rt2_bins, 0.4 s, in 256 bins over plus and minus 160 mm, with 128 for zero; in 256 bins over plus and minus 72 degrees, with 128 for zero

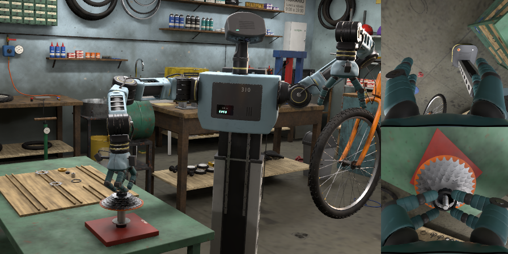R 571 -288 132, 0 7 -100, -100 10 1, 19, tips 19 -17 109, 19 18 110, -19 18 110, -19 -17 109. L 353 369 444, 0 0 -100, 0 -100 0, 112, tips 19 66 131, 19 -66 131, -19 -66 131, -19 66 131. Base. Camera 1852 228 595, -96 -23 -17, -24 97 4

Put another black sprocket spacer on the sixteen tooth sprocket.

0 128 127 128 128 128 128 246 128 128 128 128 128 128 128 128 127 128 128 128 128 128 128 128 128 128 0 128 128 128 128 128 128 128 128 128 128 128 128 128 128 128
